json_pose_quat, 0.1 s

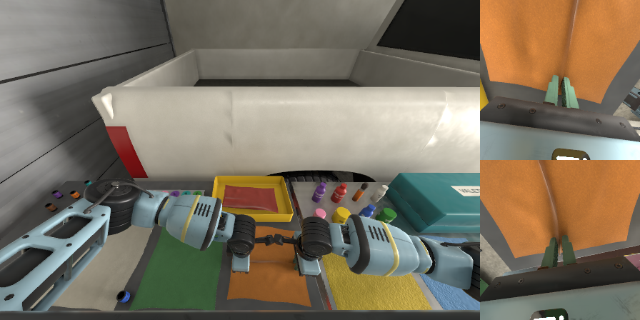R 311 -196 14, -1 0 -100, 100 -6 -1, 10. L 321 -4 13, 1 1 -100, -100 7 -1, 9. Base. Head 0 40. Camera 121 0 635, 77 0 -64, 0 -100 0
{"right": {"position": [0.311, -0.196, 0.014], "rotation": [0.003, -0.727, -0.687, 0.002], "gripper": 0.010}, "left": {"position": [0.321, -0.004, 0.013], "rotation": [0.005, -0.683, 0.730, -0.001], "gripper": 0.009}, "base": [0.000, 0.000, 0.000], "head": [-0.001, 0.697]}

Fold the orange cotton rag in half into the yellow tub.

{"right": {"position": [0.311, -0.197, 0.011], "gripper": 0.007}, "left": {"position": [0.321, -0.003, 0.010], "gripper": 0.006}, "head": [-0.003, 0.697]}
